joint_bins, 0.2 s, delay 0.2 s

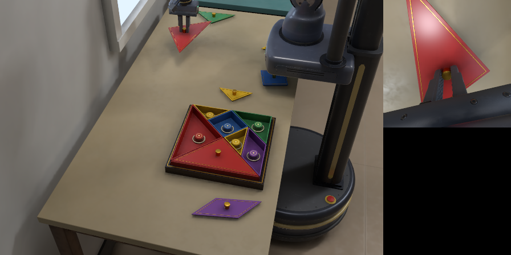R joints 6 51 87 0 41 -99, 525 -48 96, 1 0 -100, 100 5 1, 17. Torso joints 582. Base. Camera 56 1515 1075, 20 -70 -68, -97 -26 -2

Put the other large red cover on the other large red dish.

106 123 138 126 123 201 0 128 128 128 128
